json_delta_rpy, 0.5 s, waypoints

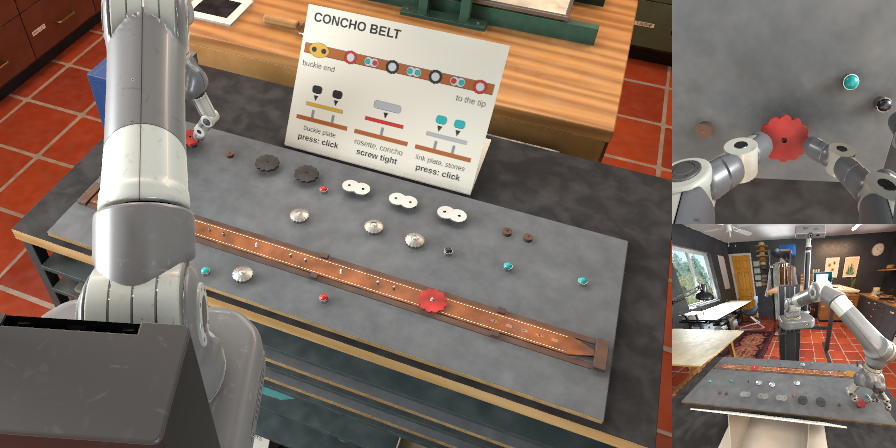R 757 158 61, 0 0 -100, 30 95 0, 28, tips 0 -23 176, 30 101 174, 0 28 177, -30 102 173. Base. Camera -344 -231 958, 69 5 -73, 7 -100 1

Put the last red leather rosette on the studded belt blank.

{"arm": {"position": {"x": -94.2, "y": -15.0, "z": 6.1}, "grip": 0.08, "thumb": {"thumb_x": 0.0, "thumb_y": 4.8, "thumb_z": -1.6}, "index": {"index_x": 0.0, "index_y": -6.4, "index_z": 2.9}, "middle": {"middle_x": 0.0, "middle_y": -5.5, "middle_z": -1.5}, "ring": {"ring_x": 0.0, "ring_y": -2.5, "ring_z": 1.3}}}
